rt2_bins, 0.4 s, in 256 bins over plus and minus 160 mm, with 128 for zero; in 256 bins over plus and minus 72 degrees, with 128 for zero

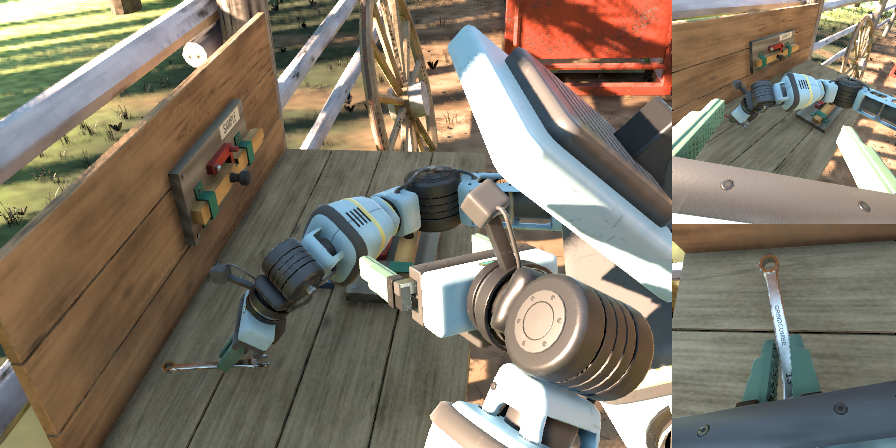R 692 -37 79, 59 15 -79, 24 -97 0, 13. L 346 144 438, 57 -77 -29, -82 -56 -12, 110. Base. Camera 283 649 812, 24 -80 -54, -97 -23 -9

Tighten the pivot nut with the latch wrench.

0 86 59 143 128 128 162 254 128 128 128 128 128 128 0 128 128 128
